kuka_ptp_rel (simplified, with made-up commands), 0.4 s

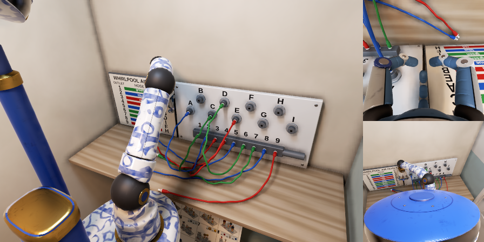R joints 1 40 41 72 -31 70 -20, 598 217 1098, 16 2 -99, 48 87 10, 26, tips 0 -21 133, 19 11 133, -18 10 132. Torso joints 580. Base. Camera -284 -413 1655, 73 46 -50, 49 -87 -7

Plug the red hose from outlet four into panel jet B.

PTP_REL {A1 -11.87, A2 11.65, A3 -0.37, A4 -9.67, A5 -6.80, A6 -0.69, A7 -1.59}
GRIP(26.1)
